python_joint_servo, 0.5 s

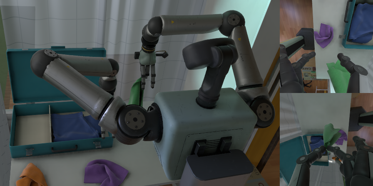R joints 136 -2 -112 89 -70 38 0, 507 57 569, 14 -4 -99, -99 0 -14, 1, tips 0 -11 144, 23 77 145, 0 8 145, -23 82 144. L joints 120 50 -125 130 -69 7 -17, 413 245 370, 1 -1 -100, 100 -3 1, 60, tips 0 40 145, 23 -103 129, 0 -38 147, -23 -102 130. Torso joints 935. Base. Camera -588 480 1320, 75 -29 -59, -27 -96 13
right.servo_j([2.367, -0.032, -1.952, 1.559, -1.218, 0.658, 0.000])
right.gripper.move(0.001)
right.move_thumb(0.000, -0.011, 0.144)
right.move_index(0.023, 0.077, 0.145)
right.move_middle(0.000, 0.008, 0.145)
right.move_ring(-0.023, 0.082, 0.144)
left.servo_j([2.095, 0.877, -2.185, 2.270, -1.203, 0.120, -0.288])
left.gripper.move(0.060)
left.move_thumb(0.000, 0.040, 0.145)
left.move_index(0.023, -0.103, 0.129)
left.move_middle(0.000, -0.038, 0.147)
left.move_ring(-0.023, -0.102, 0.130)
torso.move(0.935)
base.move(0.000, 0.000, 0.000)

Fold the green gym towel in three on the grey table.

right.gripper.move(0.000)
right.move_thumb(0.000, 0.000, 0.139)
right.move_middle(0.000, -0.007, 0.137)
left.gripper.move(0.061)
left.move_thumb(0.000, 0.041, 0.145)
left.move_ring(-0.023, -0.103, 0.129)
